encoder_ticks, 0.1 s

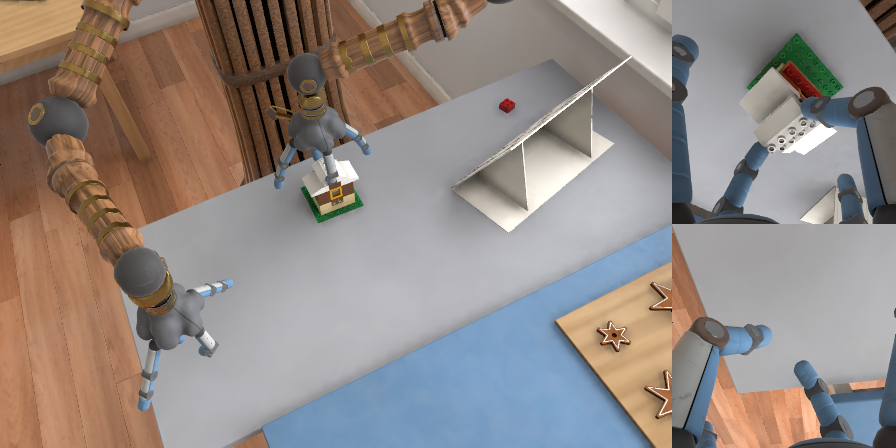R joints 62 61 -83 77 60 -90 -24, 718 -508 123, 0 0 -100, 79 61 0, 41, tips 0 -31 179, 144 0 159, 0 30 178, -146 0 158. L joints 13 83 -114 118 71 -73 107, 434 -79 146, 0 0 -100, -100 4 0, 57, tips 0 37 178, 115 0 177, -1 -39 178, -116 0 177. Torso joints 424. Base. Camera 1342 -358 1197, -56 18 -81, 42 90 -9
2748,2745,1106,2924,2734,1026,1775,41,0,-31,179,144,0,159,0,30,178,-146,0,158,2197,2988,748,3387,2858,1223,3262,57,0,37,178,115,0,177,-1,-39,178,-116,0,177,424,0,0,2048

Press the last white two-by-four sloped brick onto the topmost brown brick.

2748,2745,1106,2925,2734,1026,1776,41,0,-31,179,147,0,157,0,29,178,-146,0,158,2198,2978,740,3382,2845,1227,3261,42,0,19,170,115,0,178,0,-14,166,-116,0,177,424,0,0,2048
